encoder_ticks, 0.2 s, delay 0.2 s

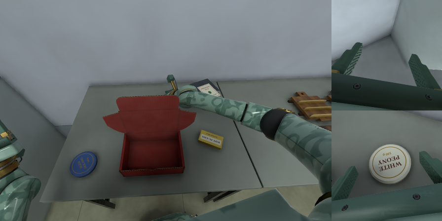R joints 55 33 -66 84 43 -39 -142, 641 -121 819, 69 40 -61, 50 -87 0, 110. L joints -4 18 4 115 25 52 -54, 445 372 1083, 58 20 79, -42 90 8, 84. Torso joints 301. Base. Head -15 51. Camera 154 -20 1332, 61 -17 -77, -27 -96 0
2671,2423,1292,3001,2534,1607,434,110,2002,2254,2097,3353,2332,2635,1438,84,301,0,0,2048,1872,2625

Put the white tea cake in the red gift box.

2672,2411,1289,2981,2530,1618,428,110,1996,2263,2097,3359,2338,2612,1438,84,301,0,0,2048,1873,2625
